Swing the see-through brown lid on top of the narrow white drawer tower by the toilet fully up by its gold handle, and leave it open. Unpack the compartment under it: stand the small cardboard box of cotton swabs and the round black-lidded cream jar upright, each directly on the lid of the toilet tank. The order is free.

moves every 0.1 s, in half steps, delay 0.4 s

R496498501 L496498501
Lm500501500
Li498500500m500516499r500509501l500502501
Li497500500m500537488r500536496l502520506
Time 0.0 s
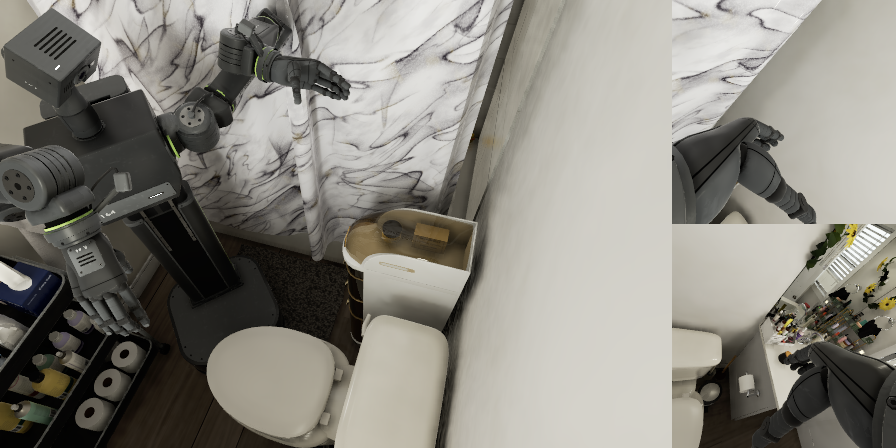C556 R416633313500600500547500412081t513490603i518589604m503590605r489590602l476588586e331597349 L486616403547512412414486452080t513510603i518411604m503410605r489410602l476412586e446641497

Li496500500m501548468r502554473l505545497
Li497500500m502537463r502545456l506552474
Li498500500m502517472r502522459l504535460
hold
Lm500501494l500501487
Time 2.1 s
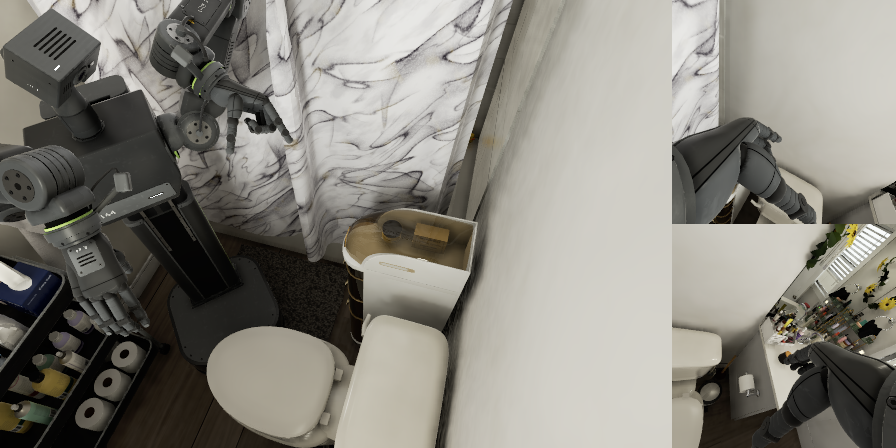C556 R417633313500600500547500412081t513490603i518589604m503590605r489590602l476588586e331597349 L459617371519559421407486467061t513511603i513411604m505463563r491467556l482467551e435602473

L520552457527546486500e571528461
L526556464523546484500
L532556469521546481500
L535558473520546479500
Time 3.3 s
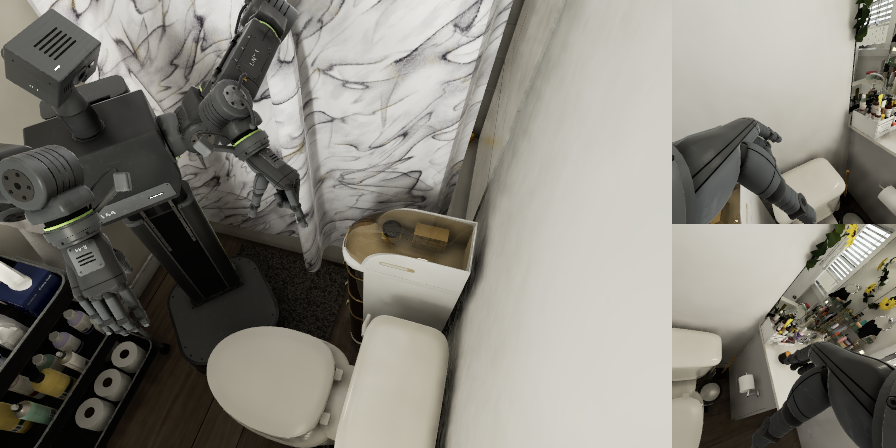C556 R416633313500600500547500412081t513490603i518589604m503590605r489590602l476588586e331596349 L466642351492588452406510534061t513511603i513411604m505463563r491467556l482467550e457609456

L549554486513546474500
L553550489509546473500
L558546494503546470500
L563538499497544469500
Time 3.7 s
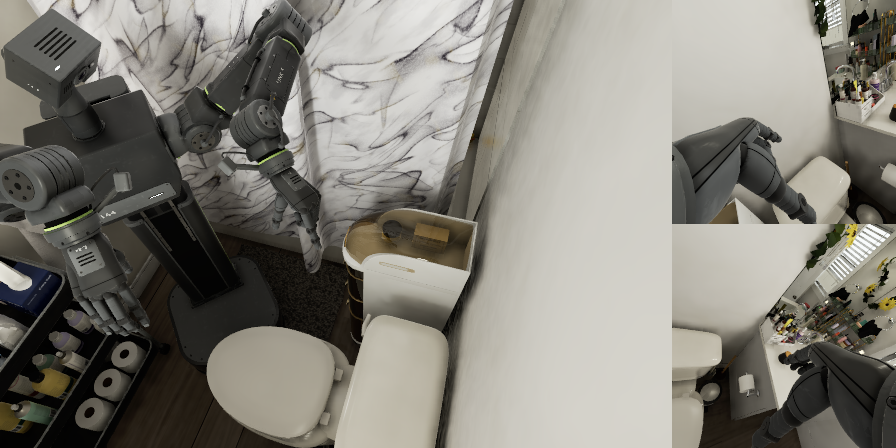C556 R416633313500600500547500412081t513490603i518589604m503590605r489590602l476588586e330596349 L473651348492592463420516557061t513511603i513411604m505463563r491467556l482467550e463615455

L568530503491542468500
L571518510483538467500
L574506517477534468500
L573492525469528468500
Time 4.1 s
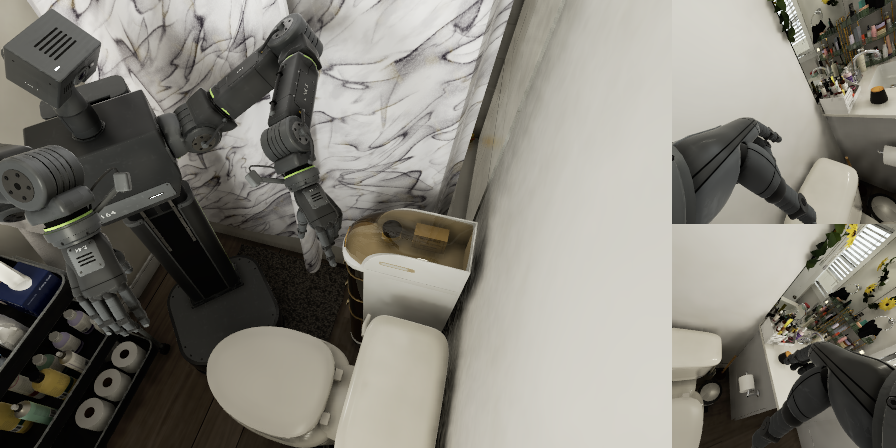C556 R416633313500600500547500412081t513490603i518589604m503590605r489590602l476588586e330596349 L482659347497595469439523576061t513511603i513411604m505463563r491467556l482467550e469623454

L572482530465524470500
L568472532458520473500
L565466533456518474500
L563460535453514478500
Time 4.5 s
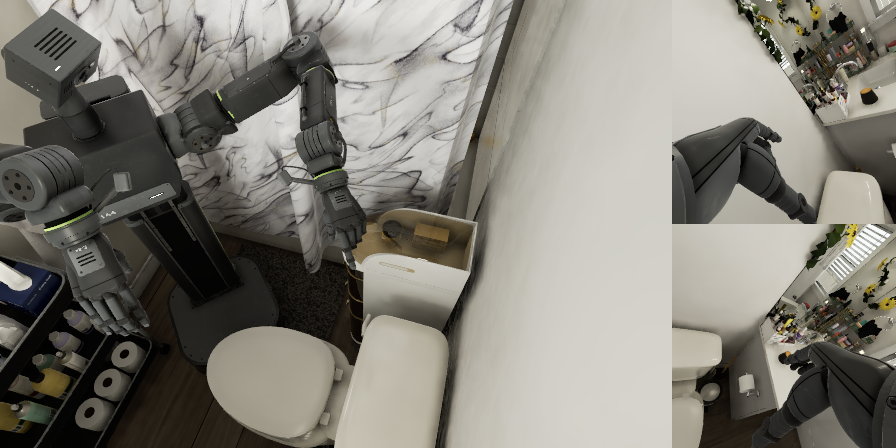C556 R417633313500600500547500412081t513490603i518589604m503590605r489590602l476588586e330596349 L494662348505592460461538584061t513511603i513411604m505463563r491467556l482467550e473635458

L561458537451512478500
L556458540451510479500
L554460542448508481500
L552466543448506483500
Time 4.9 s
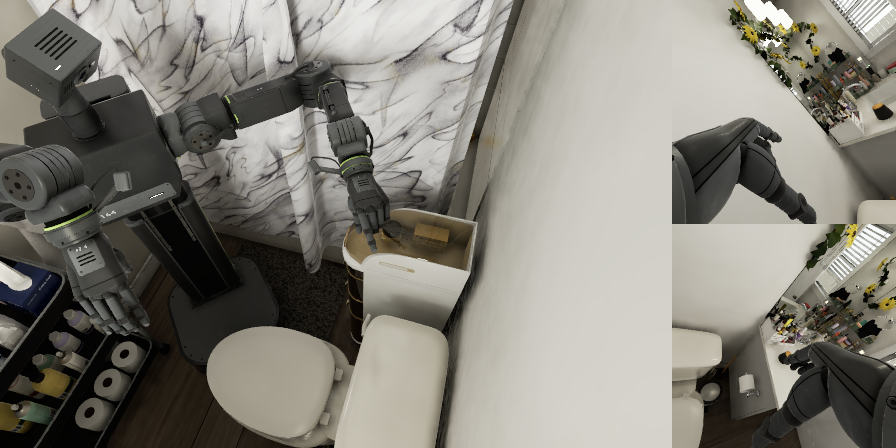C556 R417633313500600500547500412081t513490603i518589604m503590605r489590602l476588586e330596349 L506657352512580441477560576061t513511603i513411604m505463563r491467556l482467550e476656464

L549472547448504485500
L542486550447500489500
L534498552447496491500
L519518556448490497500
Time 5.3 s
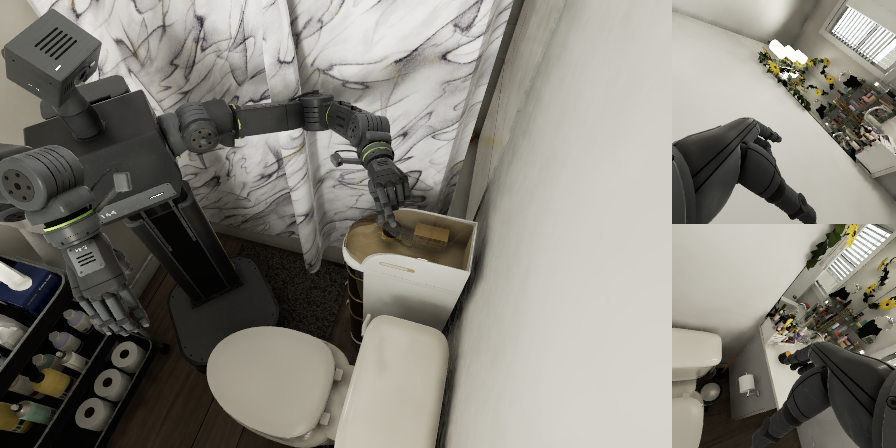C556 R416633313500600500547500412081t513490603i518589604m503590605r489590602l476588586e330596349 L515650357515560421488580559061t513511603i513411604m505463563r491467556l482467550e475676463

L506538560451482504500
L488560561455476513500
L473578562460472522500
L459588560465470527500
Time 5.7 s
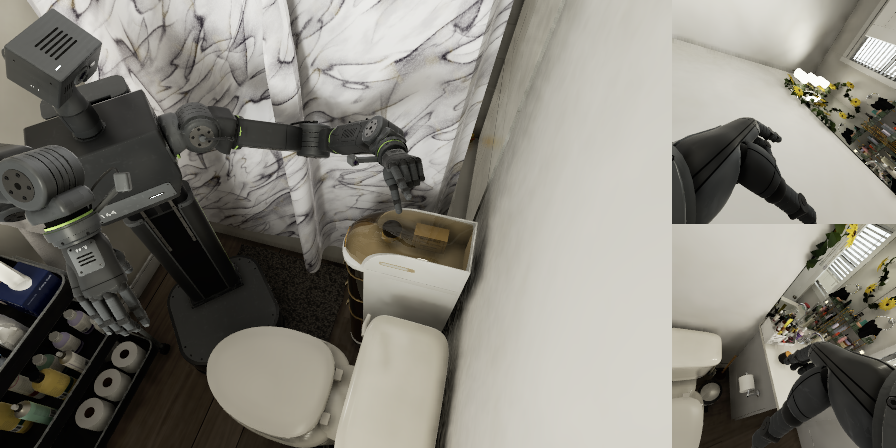C556 R417633313500600500547500412081t513490603i518589604m503590605r489590602l476588586e330596349 L522647365518535408494594534061t513511603i513411604m505463563r491467556l482467550e472695455

L452594557470468531500e374592527
L449596552472466532500e374574539
L447594550474466534500e375558546
L445592550474466534500e377546546
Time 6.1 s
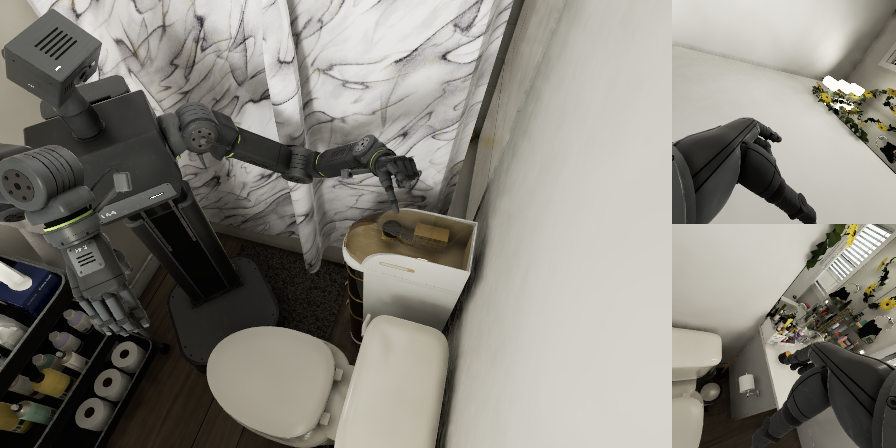C556 R416633313500600500547500412081t513490603i518589604m503590605r489590602l476588586e330596349 L522656374528514405484598510061t513511603i513411604m505463563r491467556l482467550e459714450

L445590548474468534500e383532545
L445586548474468534500e384526537
L446584546474468532500e386520525
L446584544474468534500e393514520
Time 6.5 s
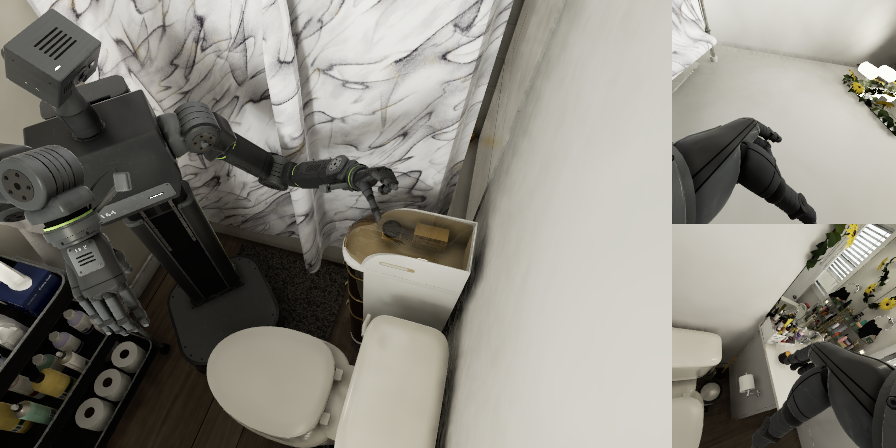C556 R416633313500600500547500412081t513490603i518589604m503590605r489590602l476588586e330596349 L515670382543506410467594491061t513511603i513411604m505463563r491467556l482467550e440727455

L448586542474468534500e401506522
L448584542474468534500e414498526
L448584542474468534500e426492530
L448584542474466534500e438488530
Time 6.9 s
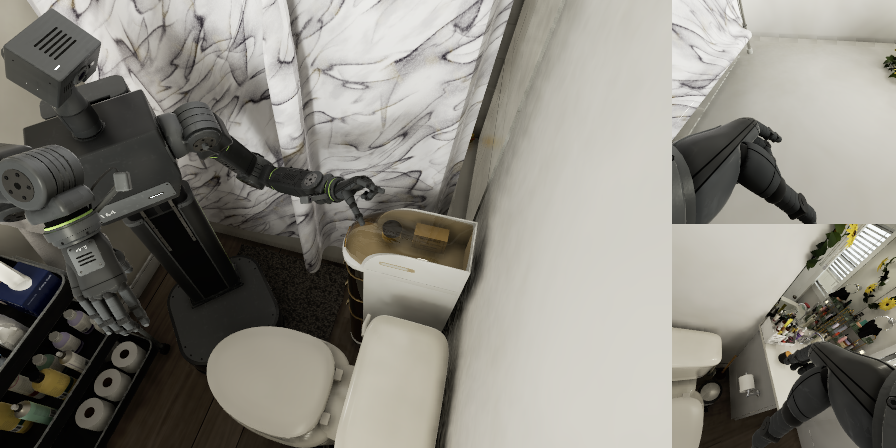C556 R416633313500600500547500412081t513490603i518589604m503590605r489590602l476588586e331596349 L508684389557504418454584471061t513511603i513411604m505463563r491467556l482467550e422732461

L448584542474466534500e446486529
L450584542474466534500e457484527
L450586542474468534500e463486526
L450586542474468534500e472486524
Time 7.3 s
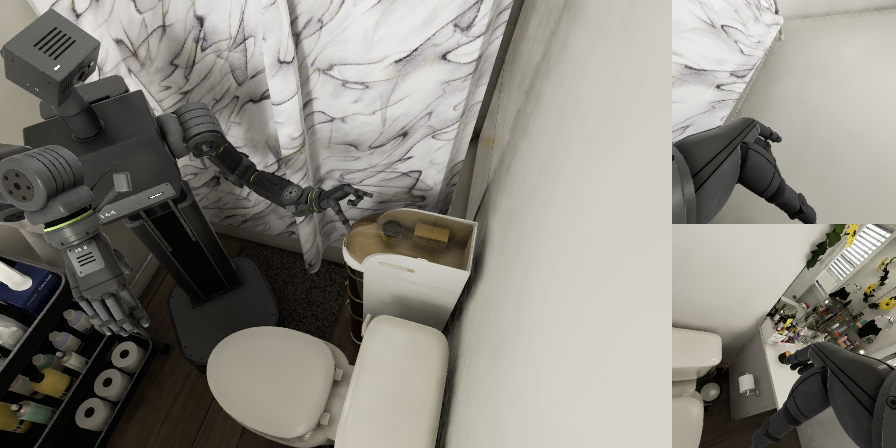C556 R416633313500600500547500412081t513490603i518589604m503590605r489590602l476588586e331597349 L501698396570505429446570452061t513511603i513411604m505463563r491467556l482467550e407733465

L448588542474468534500e478486523
L448590544474468534500e484486522
L448592546474466534500e483490515
L447594548476466534500e467494503
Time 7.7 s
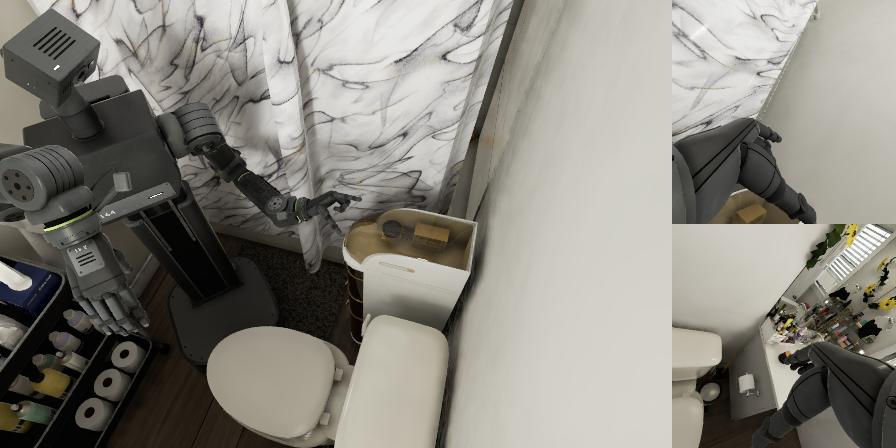C556 R416633313500600500547500412081t513490603i518589604m503590605r489590602l476588586e331596349 L495712403580510441445552434061t513511603i513411604m505463563r491467556l482467550e399730469

L447596548476466534500e451498490
L455578539479472529500
L469550525
hold
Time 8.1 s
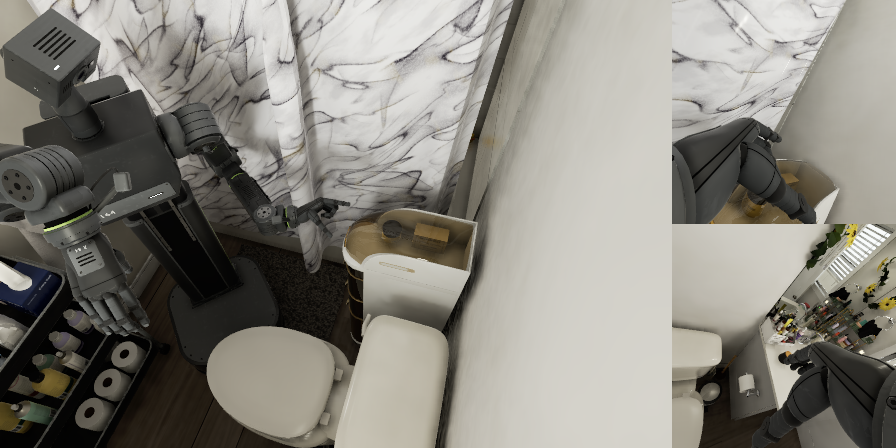C556 R416633313500600500547500412081t513490603i518589604m503590605r489590602l476588586e331597349 L487726410587518454451532419061t513511603i513411604m505463563r491467556l482467550e396728472

hold
hold
hold
hold
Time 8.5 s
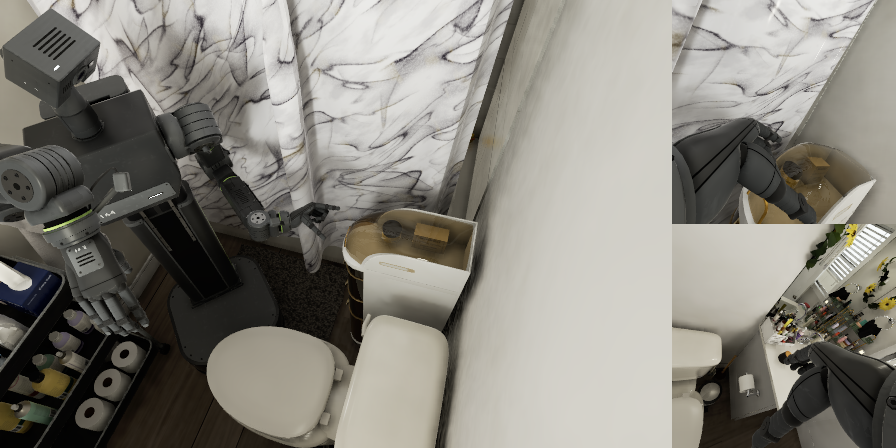C556 R416633313500600500547500412081t513490603i518589604m503590605r489590602l476588586e331597349 L481738416589527464459517410061t513511603i513411604m505463563r491467556l482467550e389728471

hold
L498498502
L497496504
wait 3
L496500501
L492514511497496504500
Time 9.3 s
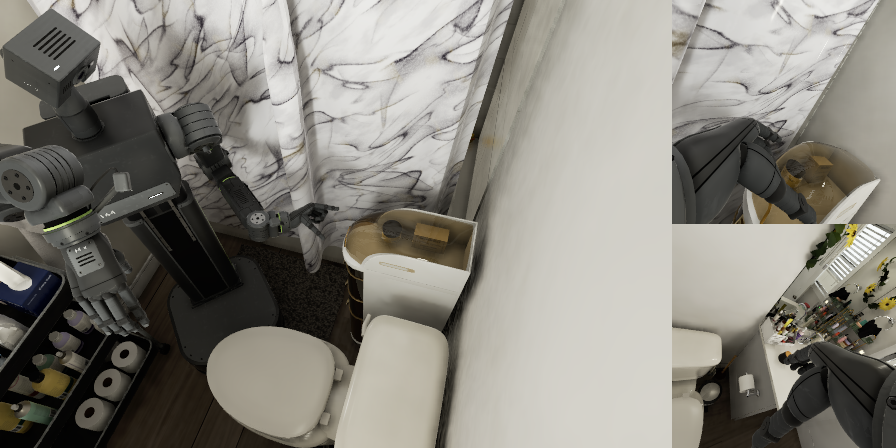C556 R416633313500600500547500412081t513490603i518589604m503590605r489590602l476588586e331597349 L481739416589527464459516410061t513511603i513411604m505463563r491467556l482467550e388728470

L486532524495494507500
L481554539490490512500
L478572549487486516500e485486516
L487586551487484518500e496492511
L498592546487484518500
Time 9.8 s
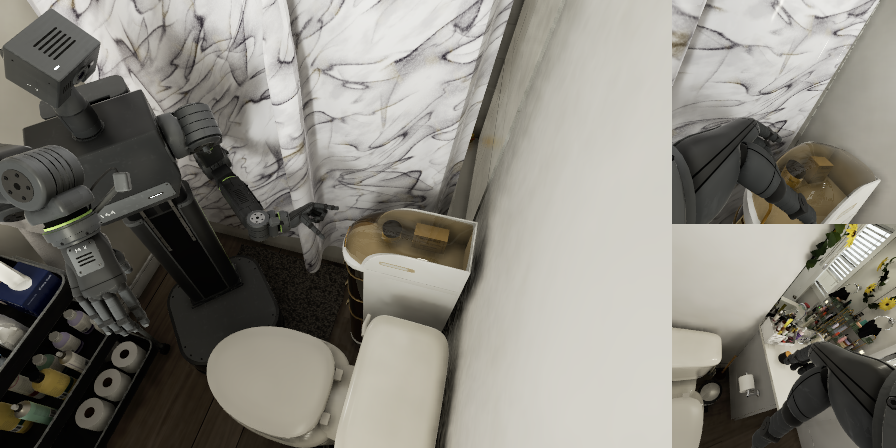C556 R416633313500600500547500412081t513490603i518589604m503590605r489590602l476588586e331597349 L481739417589527465460516410061t513511603i513411604m505463563r491467556l482467550e388728471

L512588535489486516500
L521574522492490513500
L518548513
hold
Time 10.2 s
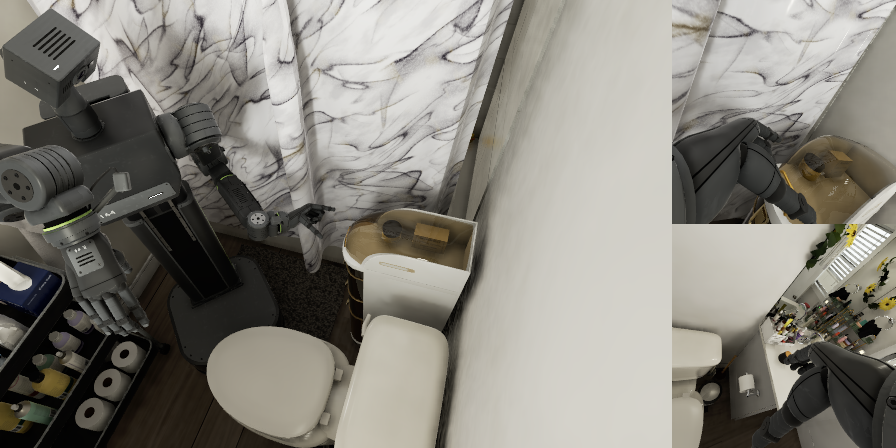C556 R416633313500600500547500412081t513490603i518589604m503590605r489590602l476588586e331597349 L478749423589532468464508407061t513511603i513411604m505463563r491467556l482467550e386726472

hold
L498502502
hold
hold
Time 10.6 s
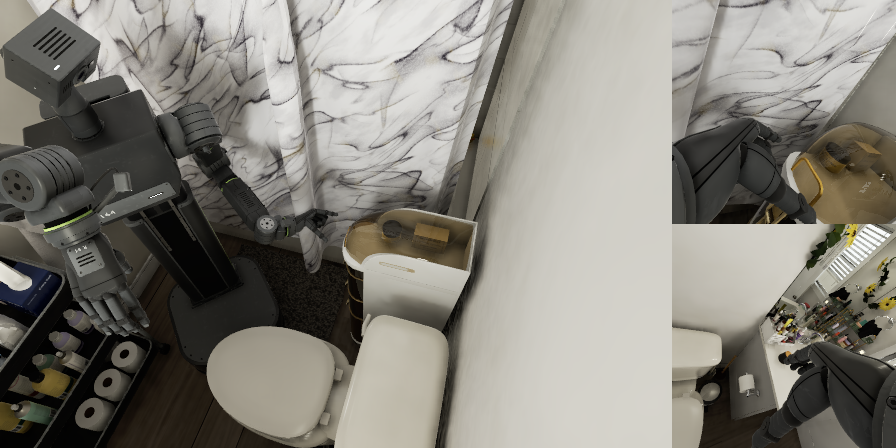C556 R416633313500600500547500412081t513490603i518589604m503590605r489590602l476588586e331597349 L481761428589536472470501405061t513511603i513411604m505463563r491467556l482467550e388727471

hold
hold
L504502499t500497501i500503501
L511508496t500492502i500508502m500500498r500499498l500500499
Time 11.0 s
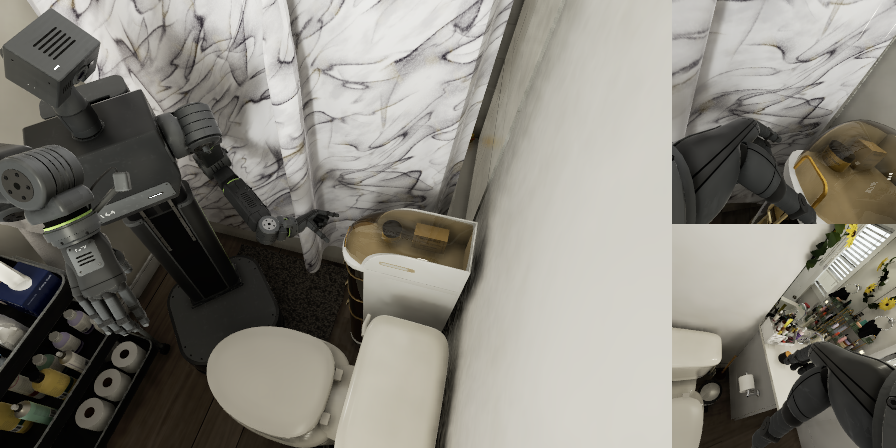C556 R416633313500600500547500412081t513490603i518589604m503590605r489590602l476588586e331597349 L481763428589537472470500405061t513511603i513411604m505463563r491467556l482467550e388728470

L519514493t500496501i500503501m500500499r500499500l501500500
L526520492t500493502i500506502
L530522491t500499500i500501500m500500501r500500501l500500501
L532524491t500496501i500505501
L534522490t500501499i500499499
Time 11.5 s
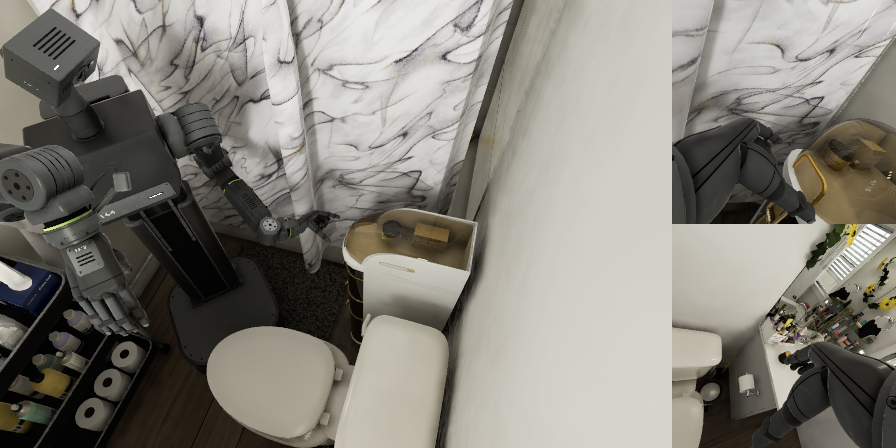C556 R416633313500600500547500412081t513490603i518589604m503590605r489590602l476588586e331597349 L482763427589537472470500405054t513506605i513416605m505463562r491466555l482467549e389728470

L534522490t500501500i500499500
L530516491t500497501i500504501m500500499r500500499l501500499
L524512492t500500499i500501500m500501500r500501500l501500500
L515506494t500499500
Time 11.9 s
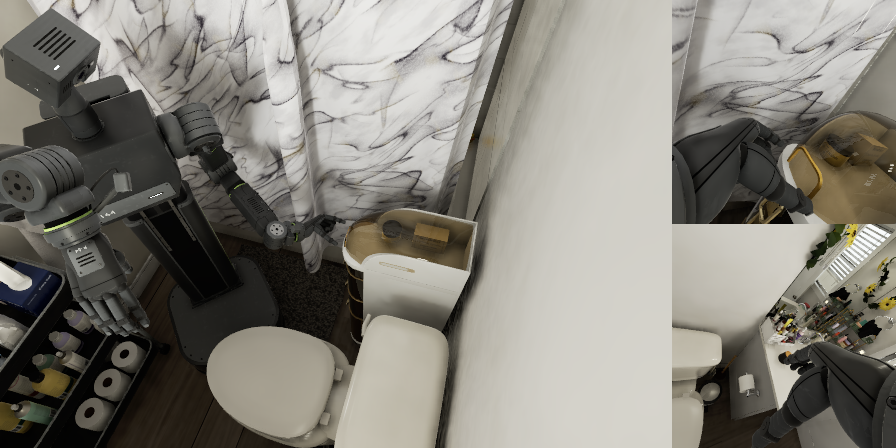C556 R416633313500600500547500412081t513490603i518589604m503590605r489590602l476588586e331597349 L487767426589537472470500405048t513502605i513420606m505463562r492466555l482467550e392730467

Lt500495501i500505501m500500499r500500499l500500499
Lt500487501i500513501m500500497r500500497l500500498
Lt500490501i500510501
Lt500488500i500513500m500500497l501500498
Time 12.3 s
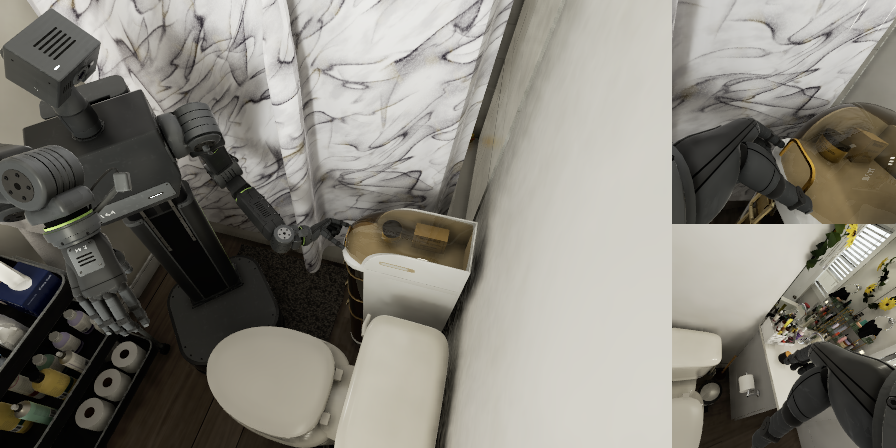C556 R416633313500600500547500412081t513490603i518589604m503590605r489590602l476588586e331597349 L492770424589537473470500405046t513501606i513421606m505464562r492466555l482467550e397732464

Lm500500497r500500498l501500498
Lr500500498
Lt501489500i501512500m500500497r500500498l500500498
Lr500500498l500500498
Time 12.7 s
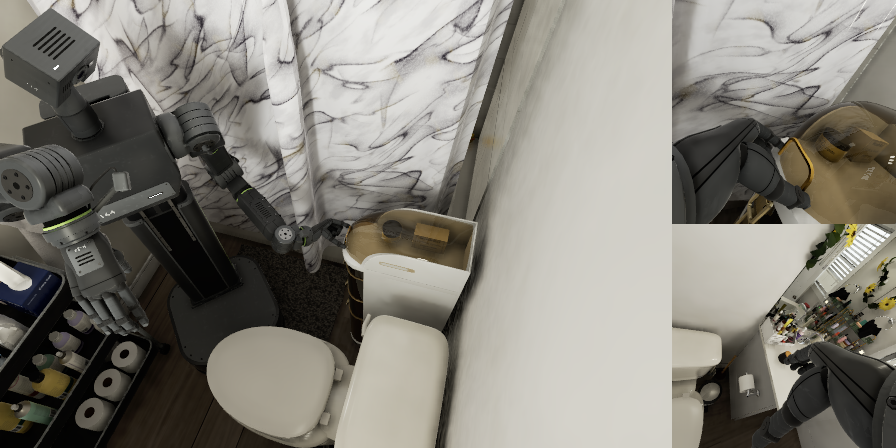C556 R416633313500600500547500412081t513490603i518589604m503590605r489590602l476588586e331597349 L492770424589537473470500404041t512498606i513424607m505464560r492467553l482467548e397732464

Lt501488500m500500497r500500498
hold
Li501513500m500499498r500499498l500499499
L500496500
L500488500498500498500
L498474502497500493500
L493456503496500487500t501488500r500499499l500499499
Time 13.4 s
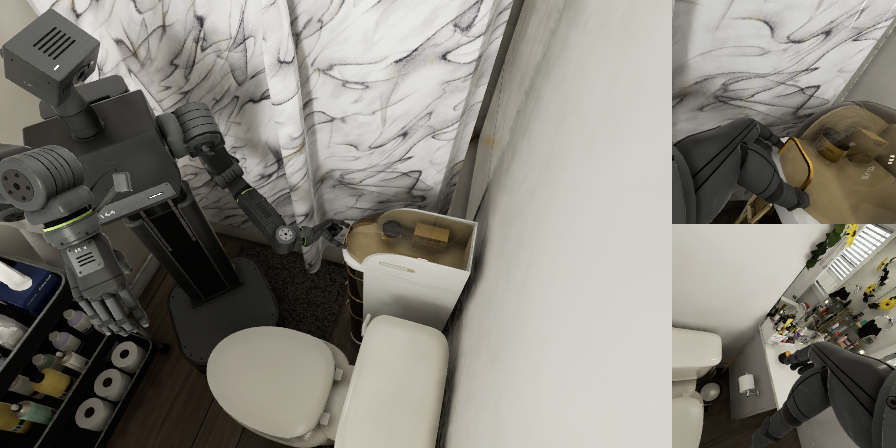C556 R416633313500600500547500412081t513490603i518589604m503590605r489590602l476588586e331597349 L493770424589537473471500404041t512497605i512424606m505464554r492467550l482467545e397733464

L487440504495500483500e488490520
L485422506494502477500
L483404505493502472500
L487390506491502468500
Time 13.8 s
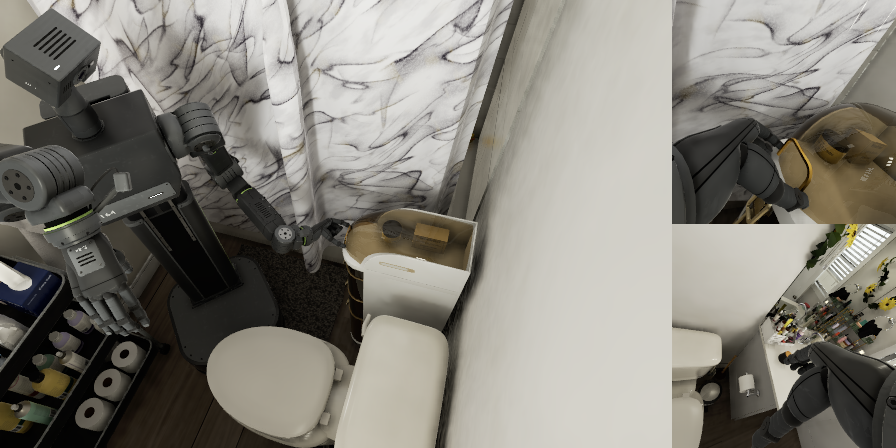C556 R416633313500600500547500412081t513490603i518589604m503590605r489590602l476588586e331597349 L492768424589536473471500404041t511497605i511424606m505463553r492466548l482466544e397732464

L489382504490500466500t504487500i503514500r499499499
L496374501490500464500
L504370501490500464500e505492517
L512366498490500466500e516496513
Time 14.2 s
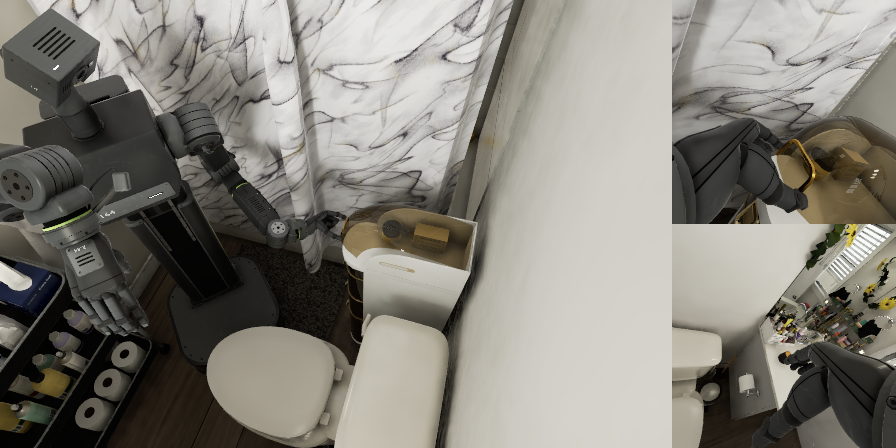C556 R416633313500600500547500412081t513490603i518589604m503590605r489590602l476588586e331597349 L490759425592527472471500404041t510497605i511424606m505463553r492465547l482465543e394731467

L519364495491502470500t503486500r500499500e527500509
L528364493493502472500e536506500
L534366492492500474500e546510492
L542370489492500474500e558514483
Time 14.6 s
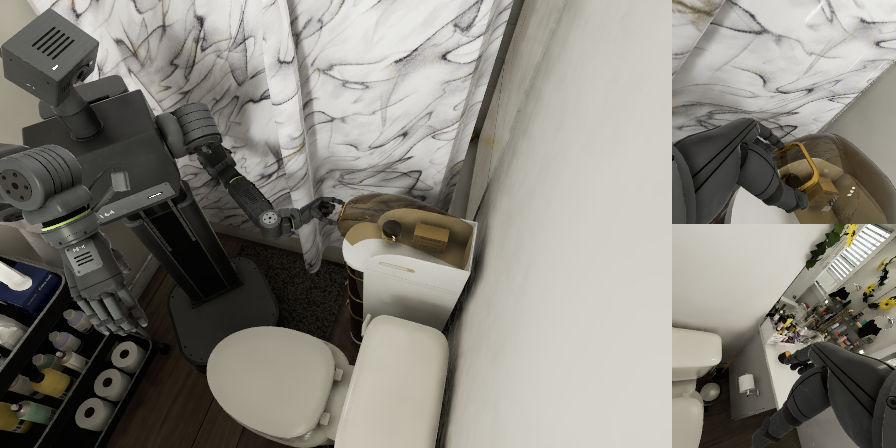C556 R416633313500600500547500412081t513490603i518589604m503590605r489590602l476588586e331597349 L488737425595508471471500404041t511498605i512425606m505463553r491464547l482465543e392729470

L549372486494500477500e571516477
L555372485498500488500e585518468
L562372482502500500500e589526444
L566374481504500513500e596530415
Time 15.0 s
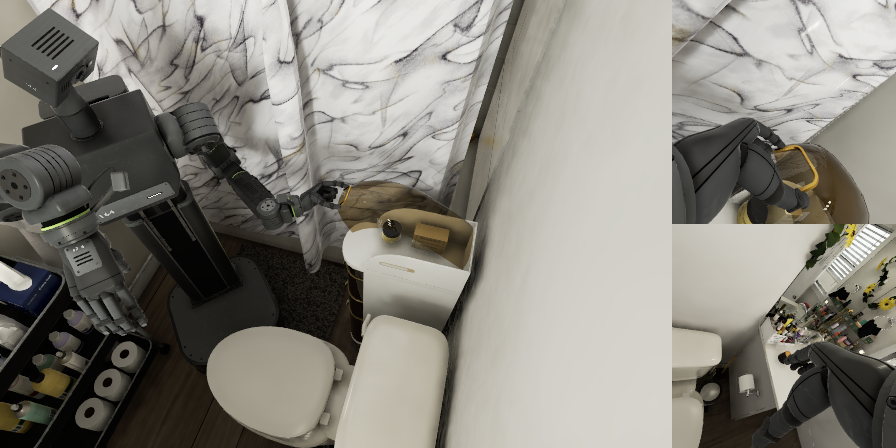C556 R416633313500600500547500412081t513490603i518589604m503590605r489590602l476588586e331597349 L491716424595493471471500404041t512498605i513425606m505463553r491464547l482465543e396729471

L572378480505500519500e599530381
R502500500 L577384477506500523500t499484499i499514499e607522350
L583386476508502524500e615506325
L589392475509502528500e621482310
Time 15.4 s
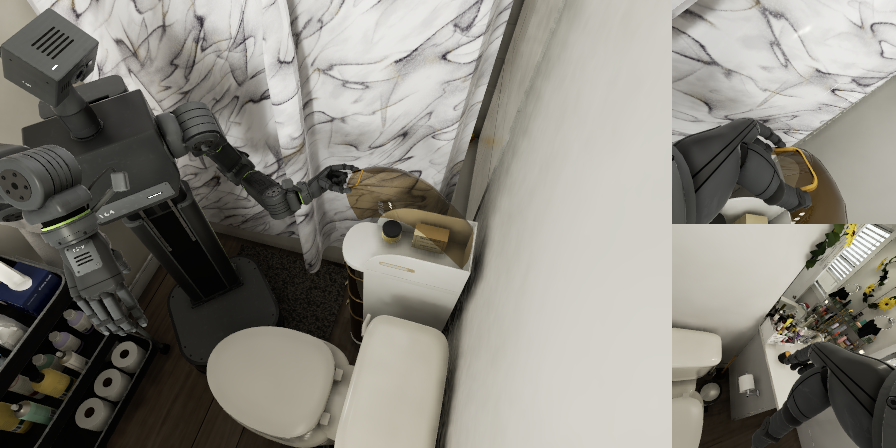C556 R416633313500600500547500412081t513490603i518589604m503590605r489590602l476588586e331596349 L499697422595488471471500404041t514498605i514425606m505463553r491464547l482465543e407732466

L594396473511502532500e627454302
L598404470512500537500e622422297
L601410468511500540500e608392293
L601420468513500541500e592370307
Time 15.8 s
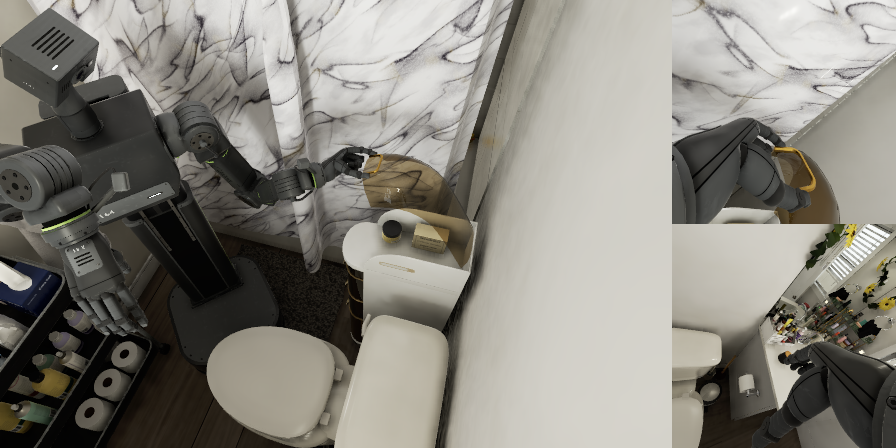C556 R416633313500600500547500412081t513490603i518589604m503590605r489590602l476588586e331596349 L510679418596500471471500404040t514497605i514425605m505463553r491464547l482465543e423736446

L599426468513502541500e577356333
L594436471512502538500e563354367
L588446472510502536500t499483499i500517499e548358395
L577456477509502530500e536374421
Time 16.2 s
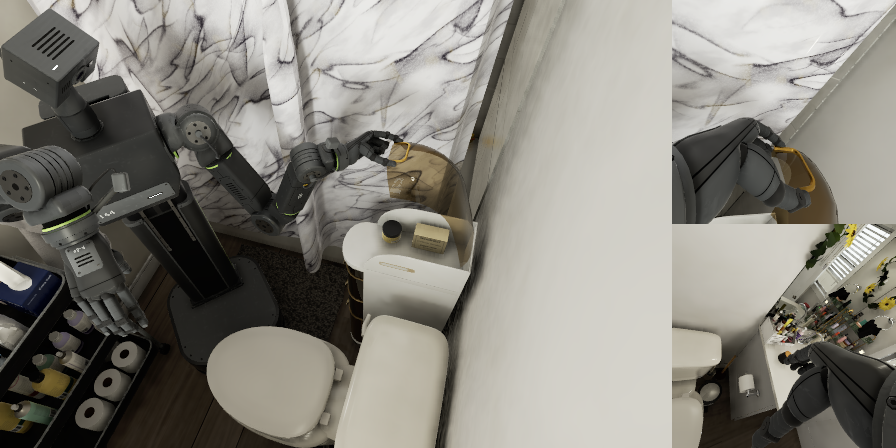C556 R416633313500600500547500412081t513490603i518589604m503590605r489590602l476588586e331597349 L525665414594520472471500404040t514497605i514425605m505463553r491464547l482465543e441727416

L564466478508502526500e526392442
L551474484e517416458
L539482486504500511500e509440471
hold
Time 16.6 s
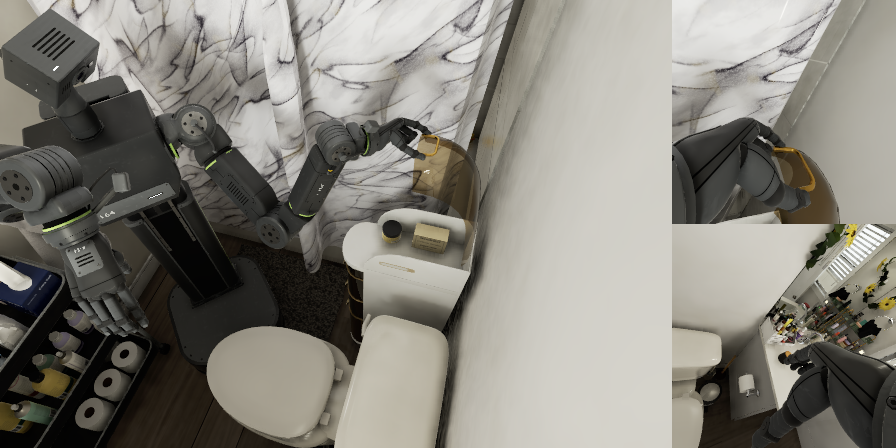C556 R416633313500600500547500412081t513490603i518589604m503590605r489590602l476588586e331596349 L539656410588541474471500404040t514496604i513425605m505463553r491464547l482465543e453705393

hold
hold
hold
hold
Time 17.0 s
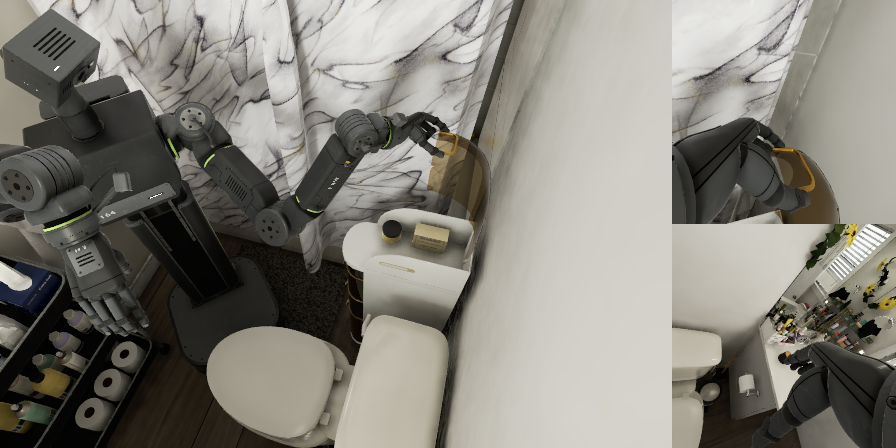C556 R416633313500600500547500412081t513490603i518589604m503590605r489590602l476588586e331596349 L547652407583549475471500404040t513496604i513425605m505463553r491464547l482465543e456691385

Lt500488500i501513500
Lt500496500i500504500
Lt500501500i500499500
Lt500501500i500499500
Lt500502500i500499500
Lt500503500i500498500
Lt500505500i500496500
Lt499505500
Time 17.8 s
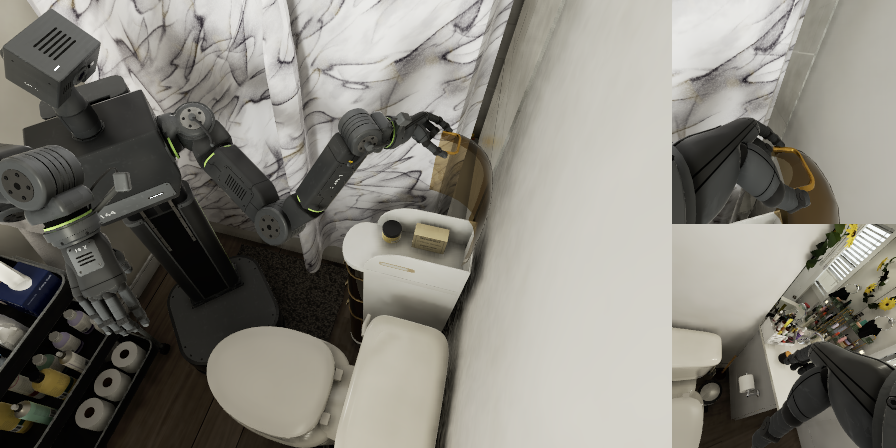C556 R416633313500600500547500412081t513490603i518589604m503590605r489590602l476588586e331596349 L548652407583550475471500404041t514497604i513423605m505463553r491464547l482465543e456688384

Lt499503500i499497500
Lt499500500
L496494501t500499500
L483484505i500501500e492488486
L466476510500502498500i501500500m500500502r500500501l500500501e479478470
L432482521509504495500i501500500m500500505r500500503l500501503e451492453
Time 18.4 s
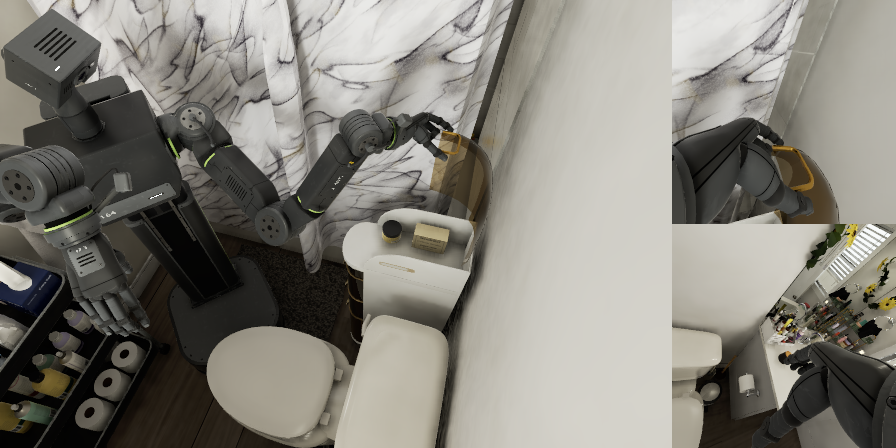C556 R417633313500600500547500412081t513490603i518589604m503590605r489590602l476588586e330596349 L548652407583550475471500404050t513503604i513418605m505463553r491464547l482465543e456689384

L404500530518504491500t499501500i500499500m500501506r500501503l500501502e432528458
L410536531529506485500m500501506r500502506l501502504e427580486
L434572527538508480500m500500504r500501503l500500503e429626524
L472604522544508477500m500500503r500500503e436656566
L500622514547510475500r500500502l500500501
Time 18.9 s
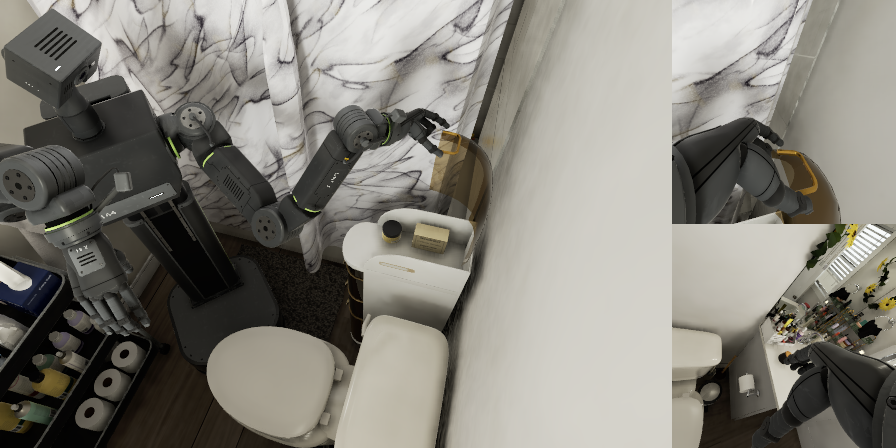C556 R417633313500600500547500412081t513490603i518589604m503590605r489590602l476588586e330596349 L544650408583550474470501405049t513502604i513419605m505463555r491464548l481465544e453687380

L515628509547510475500l500500501
L521630506547512475500
L522628504547512475500r500500501l501500501e430602602
L524628504547512475500r500501501e436580593
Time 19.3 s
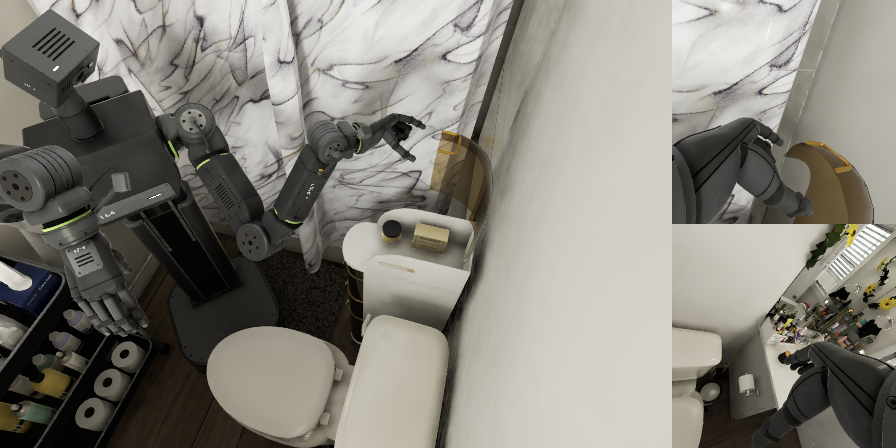C556 R416633313500600500547500412081t513490603i518589604m503590605r489590602l476588586e331596349 L533658412587546479467521408050t512503604i513418605m505463561r491465553l481466548e443702381

L524622504546514477500e444560580
L524616502548514480500
L522602502549514484500l500501501
L520588501551514486500
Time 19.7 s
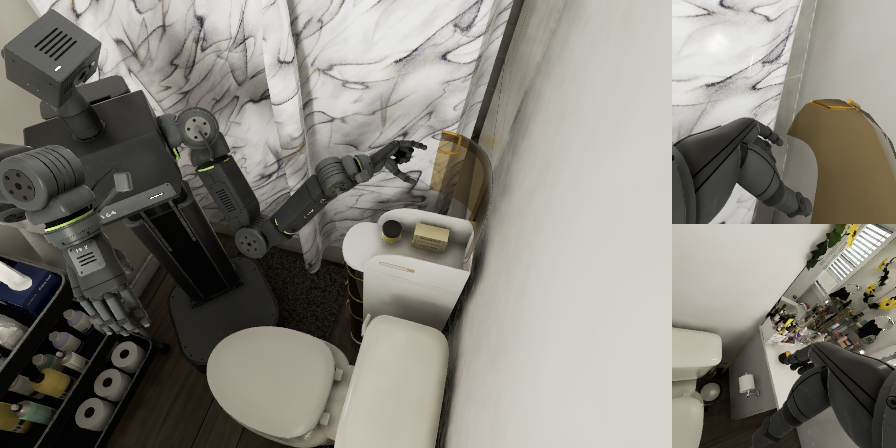C556 R417633313500600500547500412081t513490603i518589604m503590605r489590602l476588586e331596349 L537678413591539485467547418050t512503604i513418605m505464562r491465554l482466549e433723397

L518574501550516490500
L516564501552516493500
L516552501551516497500e504512545
L516544501553514499500e511514565
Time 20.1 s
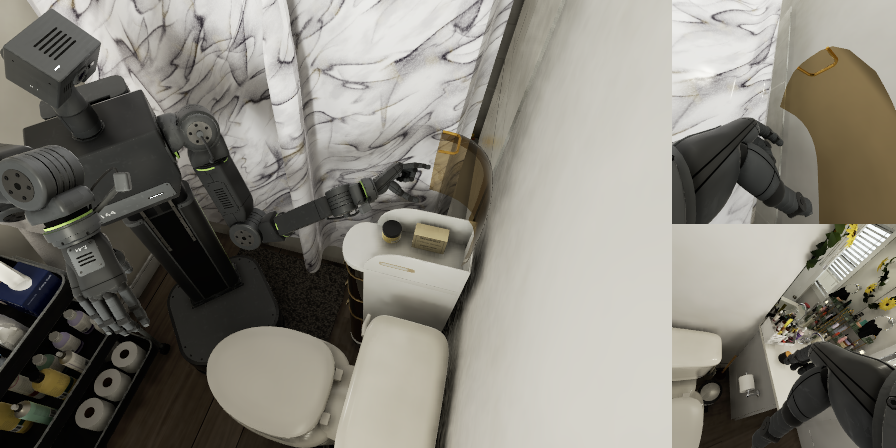C556 R416633313500600500547500412081t513490603i518589604m503590605r489590602l476588586e331596349 L541693414594532488469567433050t512503604i513418605m505464562r492466555l482467549e425731408

L514534502553514501500e515512567
L513524504553512501500e514506547
L511518504552512503500e513496494
L511514504552512505500e513488458
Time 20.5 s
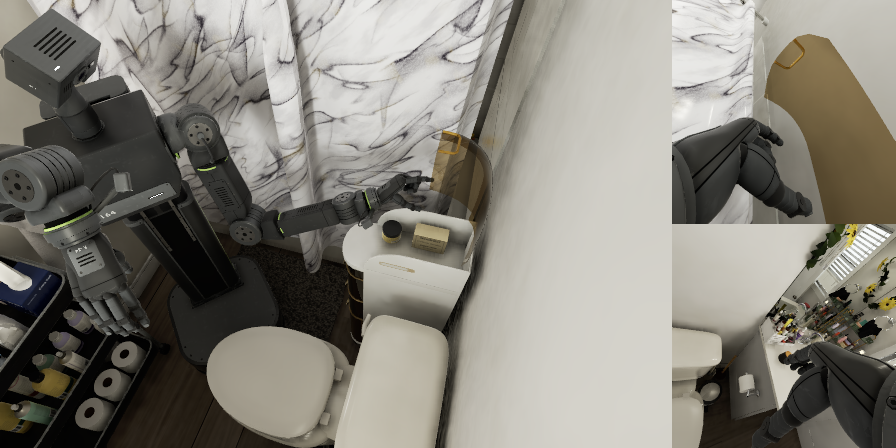C556 R416633313500600500547500412081t513490603i518589604m503590605r489590602l476588586e331596349 L545706414595529490469586460050t512503604i513418605m505464562r492466555l482468550e424733413

L510514500551512509500e515480438
L508514501550512515500e518478440
L508514501549510521500e522474443
L507514505546508526500e525474445
